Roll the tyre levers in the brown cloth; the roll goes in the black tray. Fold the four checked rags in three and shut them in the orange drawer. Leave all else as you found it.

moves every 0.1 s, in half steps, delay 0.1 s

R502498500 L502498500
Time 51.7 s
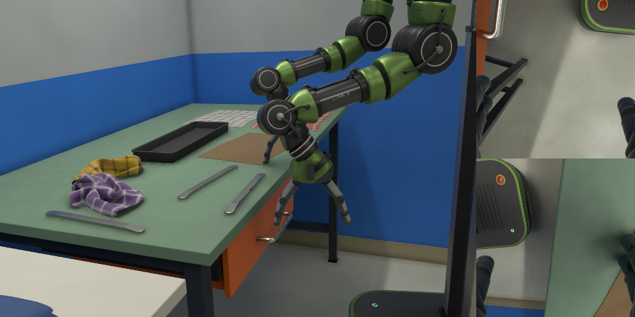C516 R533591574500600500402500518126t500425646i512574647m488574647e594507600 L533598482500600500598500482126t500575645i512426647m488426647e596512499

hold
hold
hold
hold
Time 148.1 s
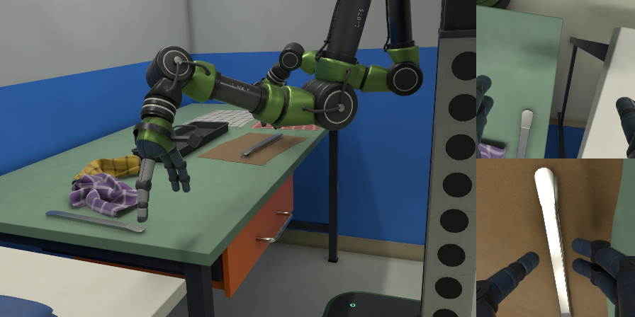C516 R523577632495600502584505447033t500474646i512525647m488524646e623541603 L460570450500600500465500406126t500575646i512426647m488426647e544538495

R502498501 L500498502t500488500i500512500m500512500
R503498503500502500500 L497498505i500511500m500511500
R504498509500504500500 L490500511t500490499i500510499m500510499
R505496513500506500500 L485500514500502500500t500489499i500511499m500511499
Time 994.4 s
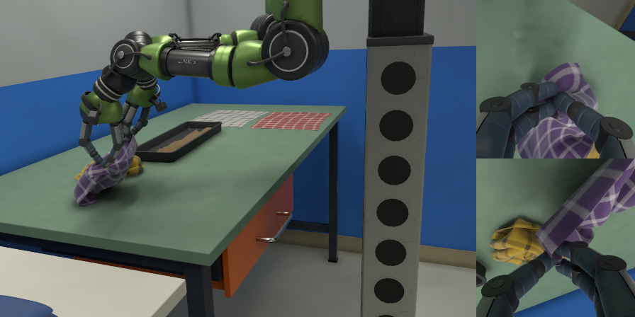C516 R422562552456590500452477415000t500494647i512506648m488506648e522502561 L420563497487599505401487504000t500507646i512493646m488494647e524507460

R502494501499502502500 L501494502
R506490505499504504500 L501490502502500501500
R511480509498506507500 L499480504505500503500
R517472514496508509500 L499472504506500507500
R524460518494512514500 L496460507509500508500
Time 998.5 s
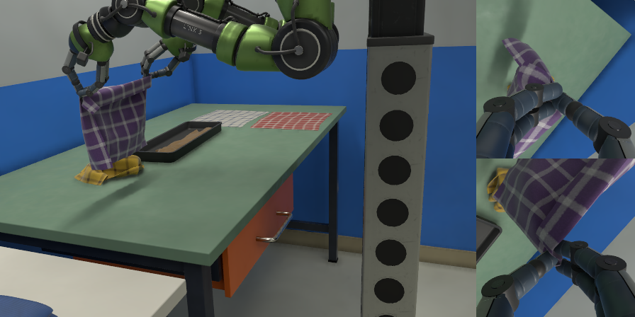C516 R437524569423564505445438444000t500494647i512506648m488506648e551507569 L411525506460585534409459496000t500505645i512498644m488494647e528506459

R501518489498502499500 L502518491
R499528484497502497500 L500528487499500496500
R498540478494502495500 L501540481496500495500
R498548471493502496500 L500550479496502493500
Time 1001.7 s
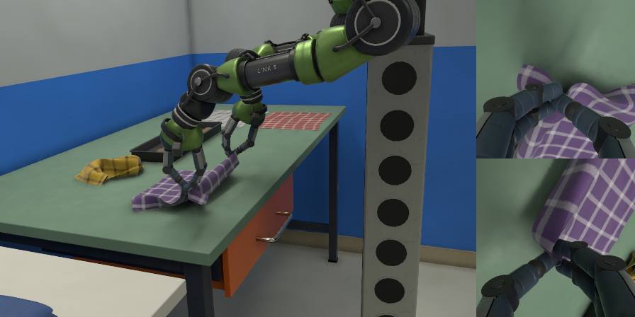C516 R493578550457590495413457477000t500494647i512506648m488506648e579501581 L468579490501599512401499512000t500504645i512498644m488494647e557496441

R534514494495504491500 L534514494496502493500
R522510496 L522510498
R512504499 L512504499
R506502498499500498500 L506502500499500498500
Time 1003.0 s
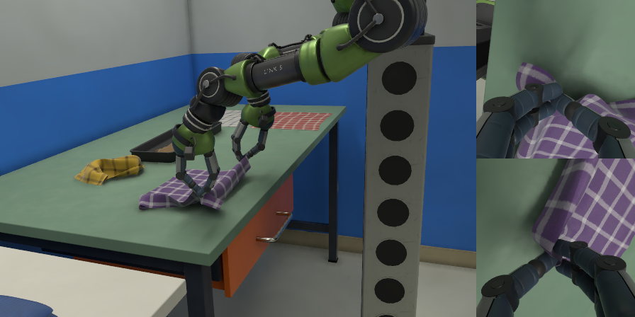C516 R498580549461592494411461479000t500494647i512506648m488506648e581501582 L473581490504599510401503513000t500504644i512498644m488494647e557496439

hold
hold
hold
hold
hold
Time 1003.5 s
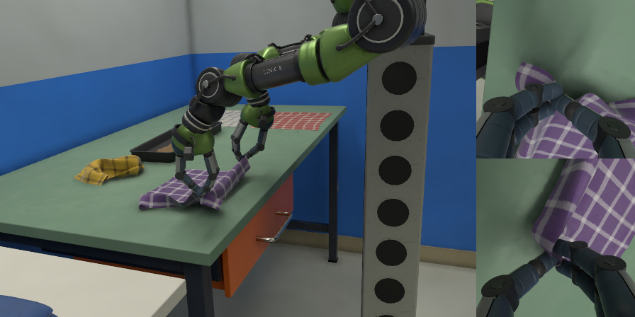C516 R498580549461592494411461479000t500494647i512506648m488506648e580501582 L473581490504599510401503513000t500504644i512498644m488494647e557496439

hold
hold
hold
hold
hold
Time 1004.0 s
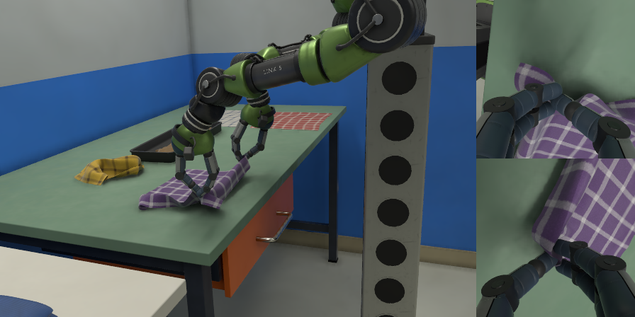C516 R498580549461592494411461479000t500494647i512506648m488506648e580501582 L473581490504599510401503513000t500504644i512498644m488494647e557496439

hold
hold
hold
hold
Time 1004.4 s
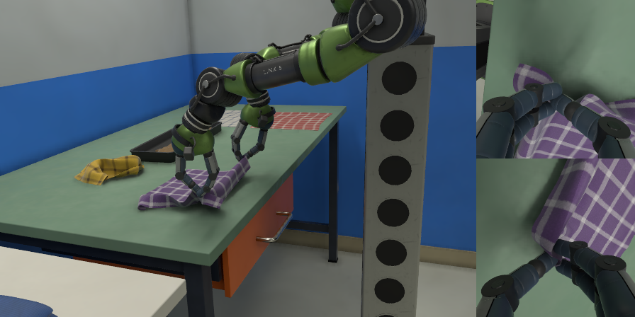C516 R498580549461592494411461479000t500494647i512506648m488506648e580501582 L473581490504599510401503513000t500503644i512498644m488494647e557496439

hold
hold
hold
hold
R504500501 L504500499
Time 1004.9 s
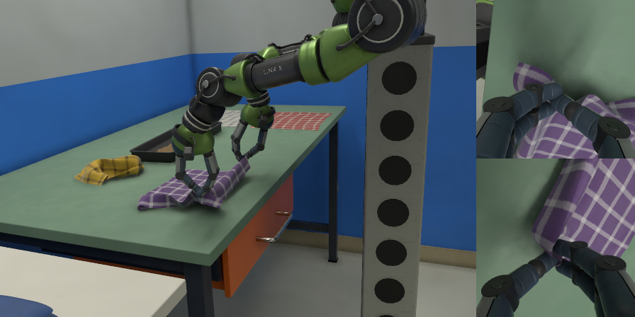C516 R498580549461592494411461479000t500494647i512506648m488506648e580501582 L473581490504599510401503513000t500503644i512498644m488494647e557496439

R507502502500502500500 L506500500
R512502505 L511502503
R519502507498504499500 L516502506498500499500
R526504509 L526504509497500497500
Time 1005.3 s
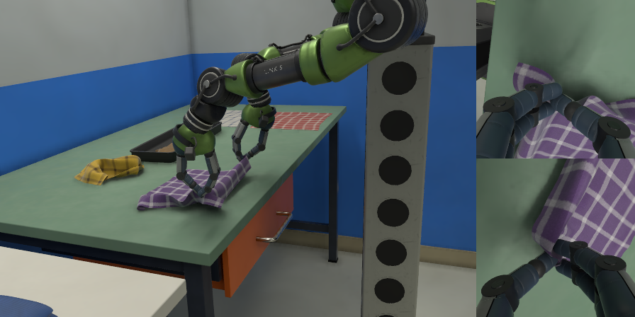C516 R499581550461592494410461480000t500494647i512506648m488506648e581501582 L474581490504599510401503513000t500503644i512498644m488493647e557496438

R531506512497504497500 L531506512
R535506513497506497500 L535506513499500496500
R537506512497506497500 L535506513498500494500
R537506512497506497500 L536506515498500494500
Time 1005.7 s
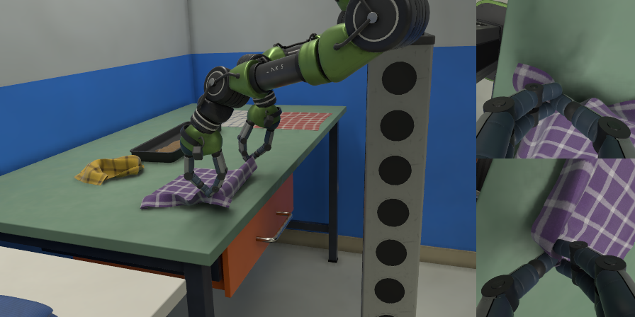C516 R503581551462592494409462482000t500494647i512506648m488506648e585499583 L478582491506599509401505513000t500503644i512498644m488493647e555495433

R535506513497506497500 L536506515498500494500
R532504511497506497500 L532506511
R526504511 L528504509499500496500
R521504508498504499500 L519502507499500496500
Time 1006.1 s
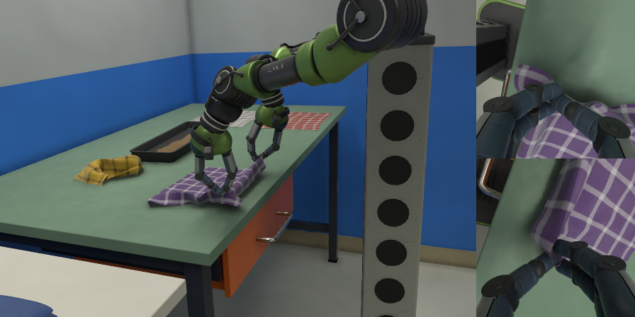C516 R510582554464593493408463486000t500494647i512506648m488506648e590496584 L485583494509599508401508513000t500503644i512498644m488493647e550494427

L514502504
R507500502
hold
R502500501
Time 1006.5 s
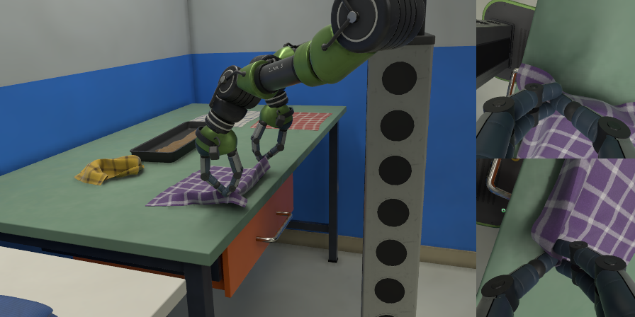C516 R512583554464593493408463488000t500494647i512506648m488506648e592496584 L487583494510599507401509513000t500503644i512498644m488493647e549494426

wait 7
R498500501 L499500502
R496500501 L497500503
R490502503501500502500 L491502505501500502500
R487502506 L487502504
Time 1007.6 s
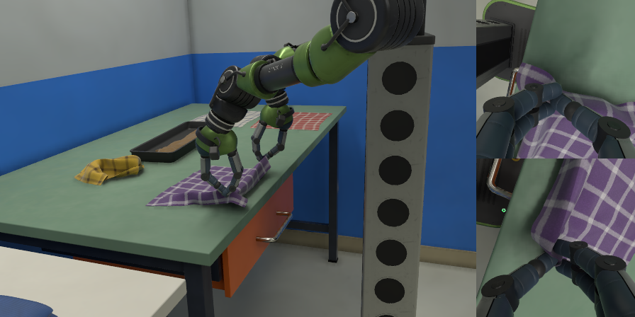C516 R512583555464593493408463488000t500494647i512506648m488506648e592496584 L487583495510599507401509513000t500503644i512498644m488493647e548495426

R482504509501500504500 L481504506501500504500
R476506511502500506500 L476504509502500506500
R474508512 L474508510502500506500
R474510512 L474512510502500506500
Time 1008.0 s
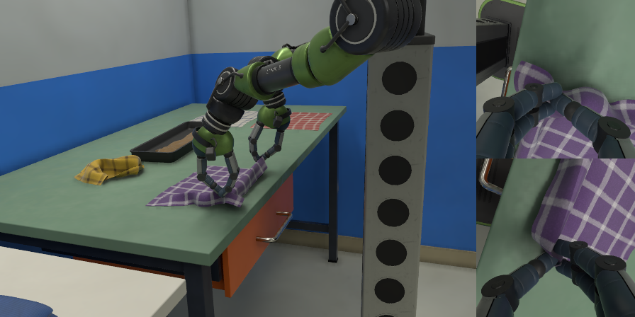C516 R509584556462592494408462488000t500494647i512506648m488506648e591496582 L484584496509599508401508513000t500503644i512498644m488493647e548495428

R476514511 L475516507502500506500
R478516511 L477516507
R480516510 L481516508501500504500
R484514509 L483514507501500504500
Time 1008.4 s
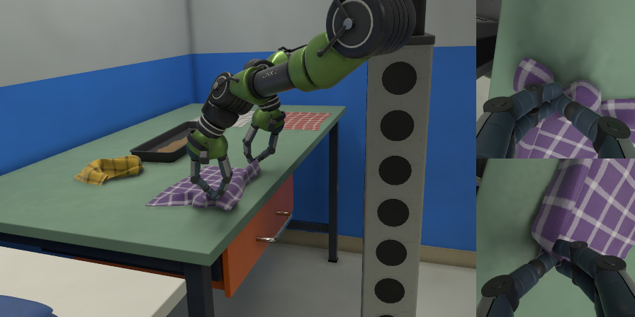C516 R505586558461592494409461488000t500494647i512506648m488506648e589498578 L480586497506599509401505513000t500503644i512498644m488493647e548497431

R490512507 L488510503
R493508504 L492506502
L496504501501500502500
L498502501
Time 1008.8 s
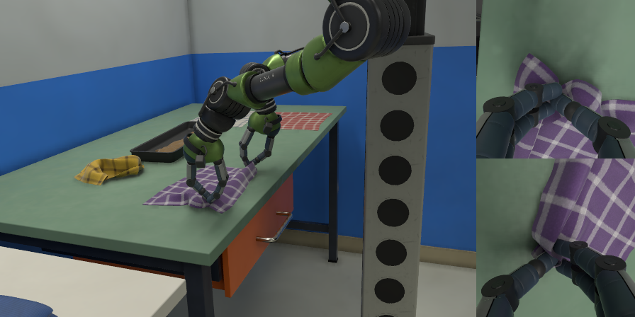C516 R503588559461592494409461488000t500494647i512506648m488506648e587499576 L477588498504599509401503513000t500503644i512498644m488493647e547498433

hold
hold
R500498500t500515492i500487494m500487494 L500498500t500490495i500504498m500511495
R500496500t500504496i500498497m500498497 L500496500t500501498i500495500m500501497
R500494500t500490498i500510498m500509498 Lt500513501i500486502m500491499
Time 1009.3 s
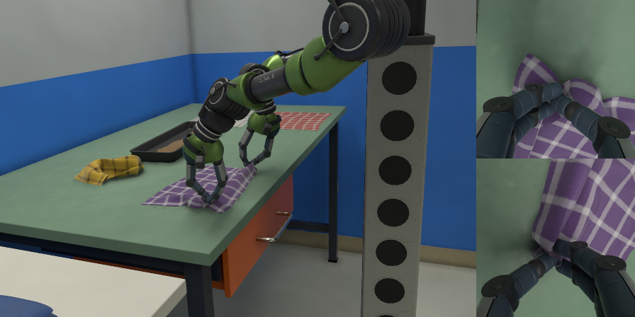C516 R502588559461592494409461488000t500493646i512506648m488506648e587499576 L477588498504599510401502513000t500504644i512496644m488493647e547498433

Rt500486499i500514499m500514499 L500496500t500518502i500484502m500487500
R500496500t500485501i500514500m500514500 L500496500t500516502m500487501
R500496500t500492501i500508501m500508501 L500494500t500508501m500493501
R500494500i500503500
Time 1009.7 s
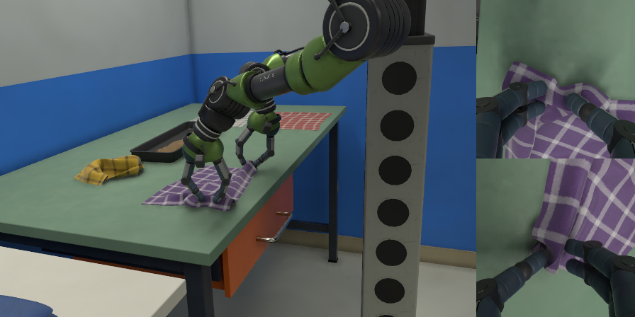C516 R502587559461592494409461488022t500480645i512519646m488519646e587499576 L477588498504599509401502513022t500520645i512482646m488481647e547498433

L500494500
R500496500
Rm500499500
hold
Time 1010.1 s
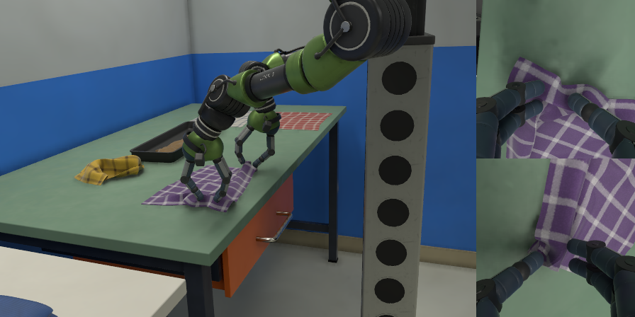C516 R502586559461592494409461488025t500479646i512520646m488521647e587499576 L477587498504599509401502513024t500521646i512480646m488480647e547498433

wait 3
R502494499502498501500 L501494498500498500500
R504486501504496501500 L501488496500496500500
R509474502508492500500 L502474493498492501500
R512462505512486497500 L505462488494486500500
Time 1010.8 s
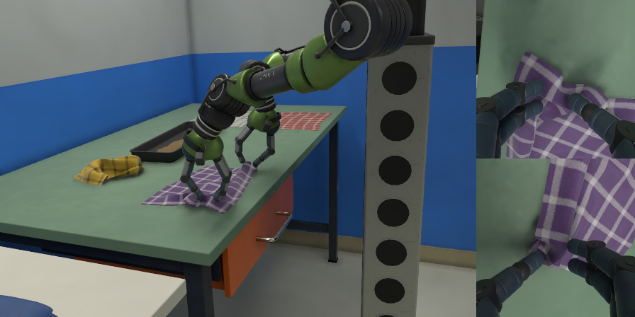C516 R503585559461592495409461486024t500479646i512520646m488520647e588498577 L477586498503599510401502511024t500521646i512480646m488480647e548497432

R514458504515476494500 L504458486494476500500
R512460505516468491500 L504462484494468500500
R509470504518462489500 L502472487494462500500
R505480503517458487500 L501480489494458500500
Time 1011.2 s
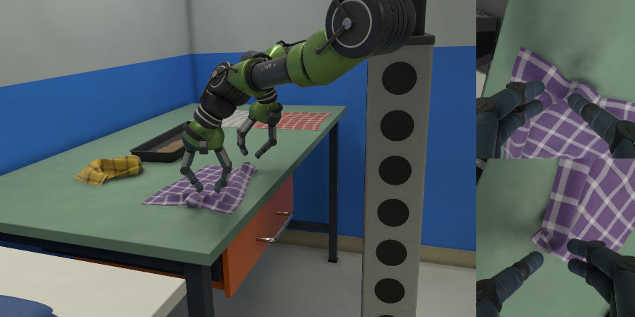C516 R505579560464593497410464474024t500479646i512520646m488520647e588498580 L478580496503600507400503501024t500521646i512480646m488480647e547497430

R503488503517456487500 L501486489496458499500
R503490503514456485500 L499490490496456499500
R503492503514456485500 L499490490496458499500
R502490501514456485500 L502490491496456499500
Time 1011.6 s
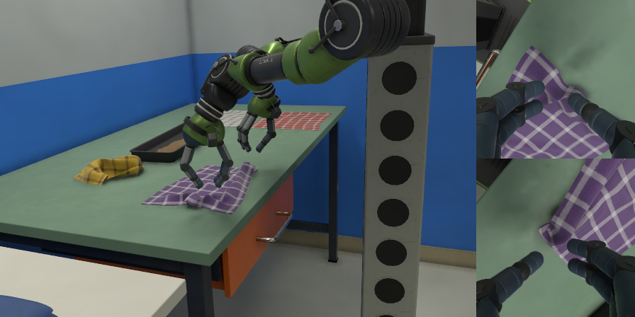C516 R506577560471596498418474450024t500479646i512520646m488520647e585499582 L478577494502600505403503477024t500521646i512480646m488480647e545497429

R502490501512456484500 L502490491496458499500
R502490501512456484500 L501492489496458499500
R503492503510456485500 L499492490496458499500
R503492503508454485500 L501492489496456499500
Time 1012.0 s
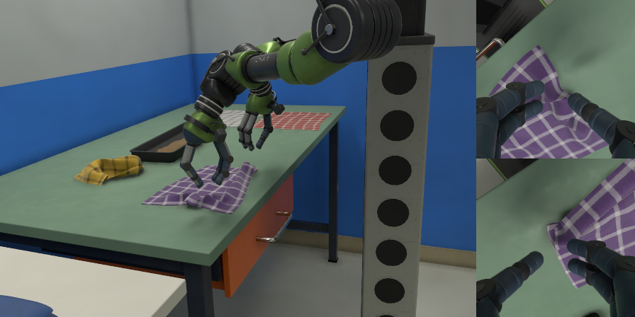C516 R506575561480598498431485429024t500479646i512520646m488520647e582500583 L478576492501600504411502454024t500521646i512480646m488480647e542498431

R503490503508454485500 L502490491496456499500
R502490501506454484500 L502490491496456501500
R502490501506454484500 L501492489498458501500
R502492501506456486500 L501492489498460501500
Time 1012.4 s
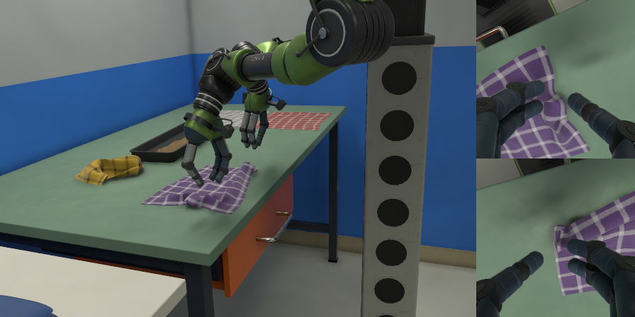C516 R507574561489599499451494413024t500479646i512520646m488520647e580501583 L478574491500600502425501434024t500521646i512480646m488480647e540500433

R502492501505462488500 L500492492498464501500
R502494501503468489500 L500494494498470501500
R502494501502476491500 L501496496498478499500
R502496501500484494500 L501496496498484499500
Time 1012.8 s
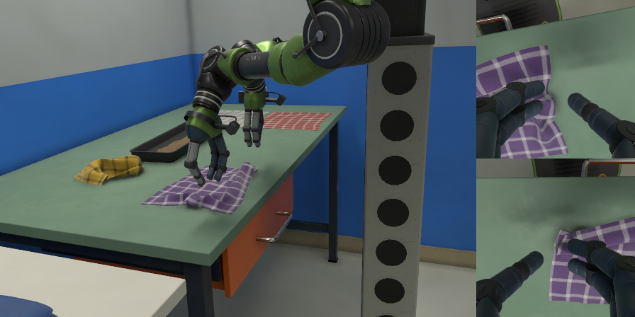C516 R507573561497600500472499404024t500479646i512520646m488520647e579501584 L478573489500600501441500420024t500521646i512480646m488480647e540501435

hold
R500500500500496500500
R500500500
hold
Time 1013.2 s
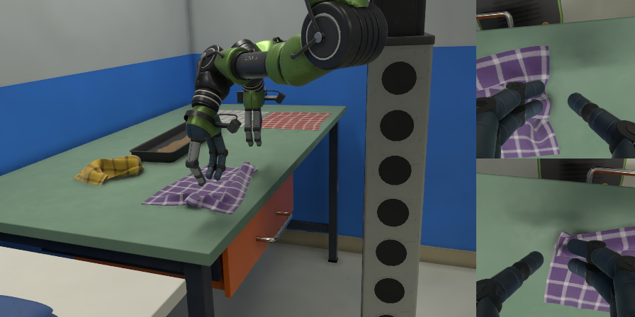C516 R507572562500600500479500402024t500479646i512520646m488520647e579501584 L478573488500600500446500416024t500521646i512480646m488480647e539501437

hold
R496500501t500501500i500499500m500499500 L497502503t500499500i500501500m500501500
R490502503 L490502507500502500500
R477504507 L477504515500504500500
R465506510500498500500 L465504525500506500500
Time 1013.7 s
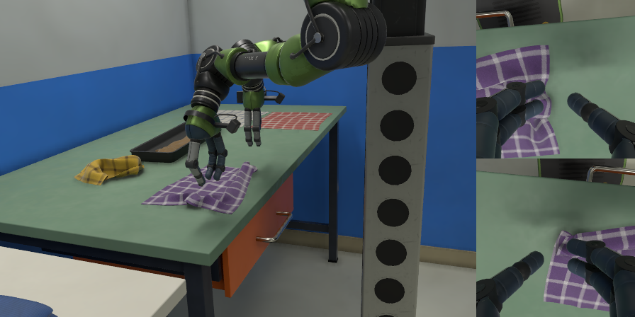C516 R507572562500600500479500402023t500479646i512520646m488519647e578501583 L477573489500600500446500416023t500521646i512481646m488481647e538502438

R450508515 L451508533500508500500
R440510517500496500500 L439510543501510502500
R430510518 L432512547500510500500
R426512519500496500500 L427512550500510500500
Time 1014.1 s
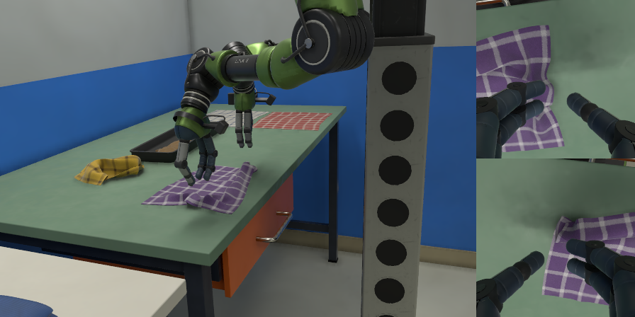C516 R498574564500600500480500402022t500480646i512519646m488519647e573504577 L469574495500600500442500418022t500521646i512481646m488481647e533504446

R425512520 L427510550500512500500
R425512522501496502500 L425510551501512502500
R425512522501496502500 L427510550501512502500
R427512521 L427512550501512502500
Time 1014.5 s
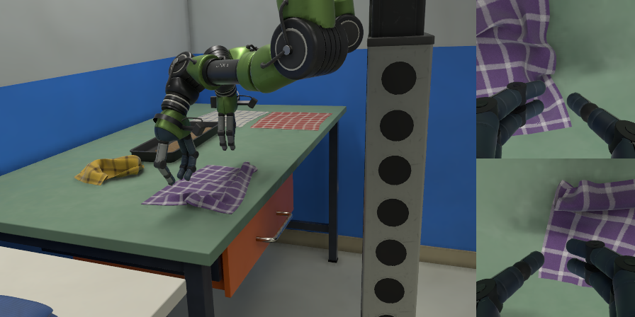C516 R488576567500600499482499402022t500480646i512519646m488519647e566505573 L458576502501600500438500422022t500521646i512481646m488481647e527506454

R429516521502496499500 L430516547500512500500
R435522519 L434522544500510500500
R450532513 L451532533501508502500
R469540507501498502500 L471538521
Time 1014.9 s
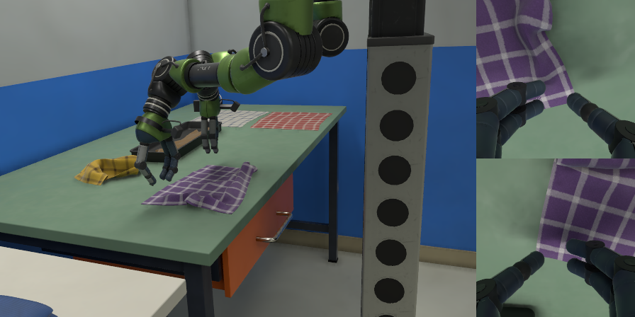C516 R476579570500600500484500401022t500480646i512519646m488519647e556507570 L446579510501600500433500426022t500521646i512481646m488481647e518507463

R486536502 L488536510
R498528501 L497526503
L500514500
L502506499
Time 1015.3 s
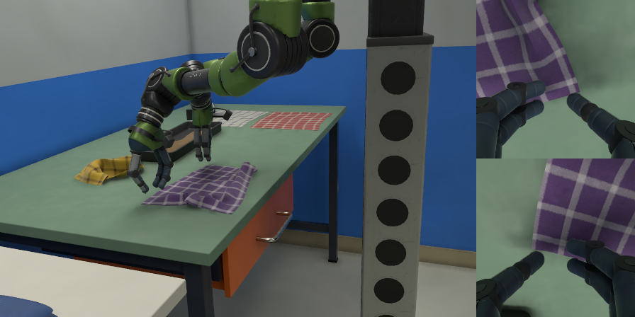C516 R471585571500600500485500401022t500480646i512519646m488519647e551507569 L442585513500600500431500427022t500521646i512481646m488481647e514507467

L502502499500500500500
hold
hold
hold
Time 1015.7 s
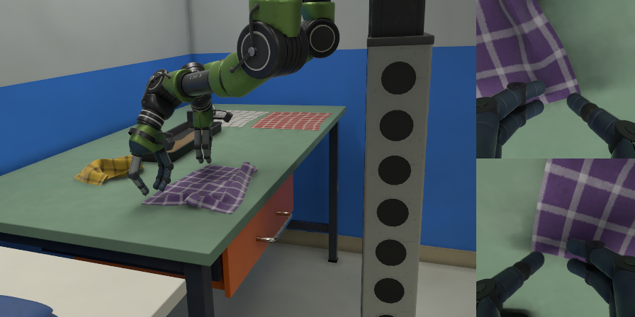C516 R471585572500600500485500401022t500480646i512519646m488519647e551507569 L442586513500600500431500427022t500521646i512481646m488481647e514507467

hold
hold
L504498499
R504498499
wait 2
R502500499
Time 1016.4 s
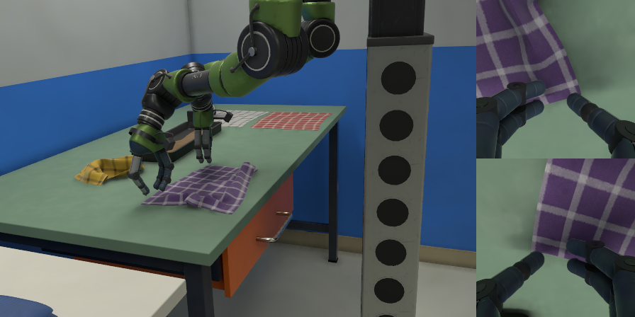C516 R472585571500600500485500401022t500480646i512519646m488519647e551507569 L443586513500600500431500427022t500521646i512481646m488481647e514507467

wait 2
R502502499 L502502499
R502506499 L502506499
R502512499 L502512499
R502518499 L502518499
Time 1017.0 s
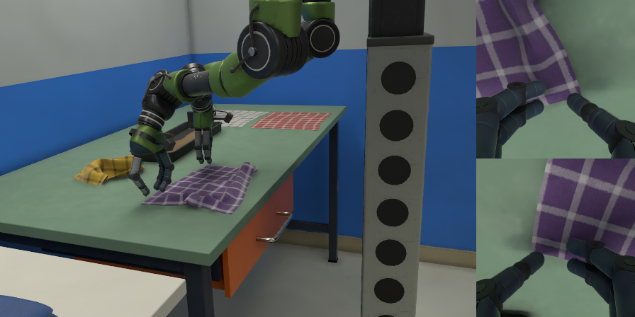C516 R472586571500600500485500401022t500480646i512519646m488519647e551507569 L443586513500600500431500427022t500521646i512481646m488481647e514507467

R502522499 L500522500
R499524498 L500524500
R499520498 L500520500
R502514499 L502514499
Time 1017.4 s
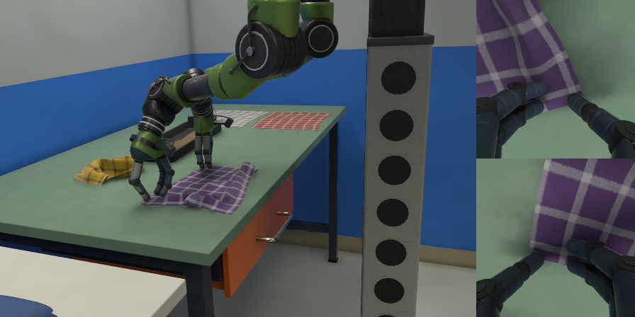C516 R472590571500600500485500401022t500480646i512519646m488519647e550507569 L443590513500600500431500427022t500521646i512481646m488481647e513507468

R502508499
hold
hold
hold
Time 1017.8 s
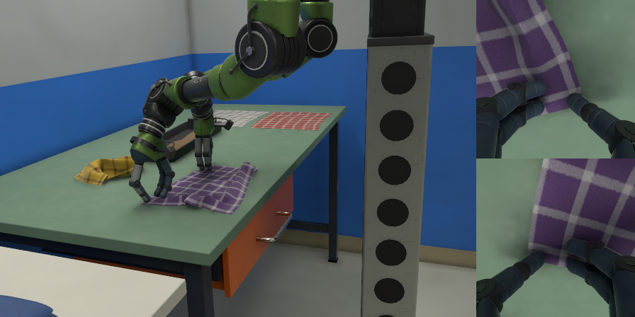C516 R472591571499600500485500401022t500480646i512519646m488519647e549507569 L442591513499600500431500427022t500520646i512481646m488481646e513507468

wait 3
R502504499
Rm500501500 L502502499m500499500
hold
hold
Rt500504500i500496500m500496500 Lt500496500i500504500m500503500
Rt500505500m500495500 Lt500495500m500504500
R501504498t500505500i500496500 Lt500495500i500505500
Rt500505500i500496500m500495500 L504502501t500495500i500505500m500504500
